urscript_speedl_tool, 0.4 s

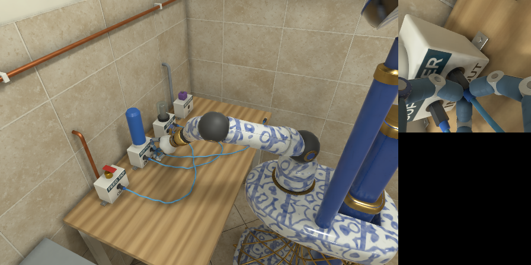R -245 857 936, -71 64 30, 58 77 -25, 10, tips 0 -11 128, 13 7 132, -12 6 133. Camera 907, -2 63 78, 100 3 0

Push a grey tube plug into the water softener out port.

speedl(in_tool([-0.001, 0.009, -0.011, 0.00, 0.00, 0.00]), a=5)
rq_move(255)
set_thumb([0.000, -0.006, 0.002])
set_index([0.021, 0.012, 0.019])
set_middle([-0.022, 0.011, 0.020])
